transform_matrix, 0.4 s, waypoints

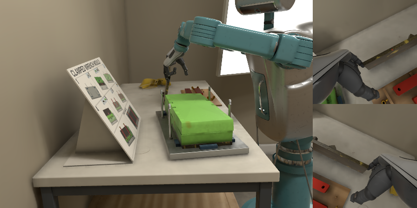R 506 -512 947, -26 33 -91, 96 -4 -29, 55, tips 15 2 125, 11 100 124, 6 44 73. L 506 -133 946, -27 -33 -90, -95 -4 29, 52, tips 15 -1 124, 13 -91 125, 6 -44 75. Base. Camera 508 1182 1136, 7 -97 -24, -100 -6 -5
right matrix: 0.130 0.957 -0.261 0.506 0.942 -0.037 0.335 -0.512 0.311 -0.289 -0.906 0.947; gripper: 0.055; thumb: 0.015 0.002 0.125; index: 0.011 0.100 0.124; middle: 0.006 0.044 0.073
left matrix: 0.135 -0.955 -0.265 0.506 -0.942 -0.040 -0.334 -0.133 0.308 0.295 -0.905 0.946; gripper: 0.052; thumb: 0.015 -0.001 0.124; index: 0.013 -0.091 0.125; middle: 0.006 -0.044 0.075
base: 0.000 0.000 0.000

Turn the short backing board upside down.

right matrix: 0.154 0.886 -0.437 0.467 0.941 0.002 0.338 -0.505 0.300 -0.463 -0.834 0.966; gripper: 0.054; index: 0.015 0.096 0.126
left matrix: 0.164 -0.887 -0.433 0.464 -0.939 -0.005 -0.344 -0.140 0.303 0.463 -0.833 0.966; gripper: 0.049; thumb: 0.015 0.000 0.124; index: 0.024 -0.087 0.126; middle: 0.006 -0.044 0.074
base: -0.001 0.000 0.000
